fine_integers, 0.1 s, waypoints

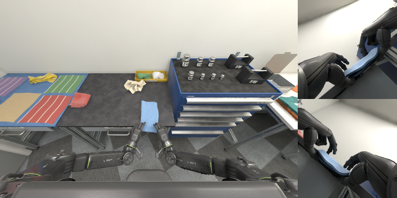R 417 -48 801, 80 32 -50, 46 19 87, 25, tips 13 20 105, 20 58 106, 5 57 106, -8 33 55, -18 33 50. L 418 42 800, 80 -32 -50, -47 19 -86, 35, tips 13 -20 105, 20 -77 106, 5 -58 106, -8 -34 55, -18 -33 50. Base. Head 0 50. Camera 129 0 1448, 64 0 -77, 0 -100 0
41687,-4821,80111,12958,19258,11087,2487,1272,2021,10484,2000,5786,10574,511,5749,10619,-829,3345,5537,-1824,3315,5027,41752,4186,79975,-12985,19258,-11012,3460,1263,-2020,10480,2027,-7727,10573,530,-5752,10574,-837,-3363,5507,-1782,-3273,5020,0,0,0,-13,8739

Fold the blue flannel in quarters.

41418,-4794,80610,12947,19256,11085,1103,1276,2656,10386,2003,4914,10479,512,4842,10509,-832,3339,5532,-1803,3323,4940,41451,4047,80487,-13018,19320,-10996,2691,1262,-2537,10480,2026,-7801,10572,530,-4970,10560,-840,-3367,5509,-1717,-3263,5007,-4,-4,0,8,8739
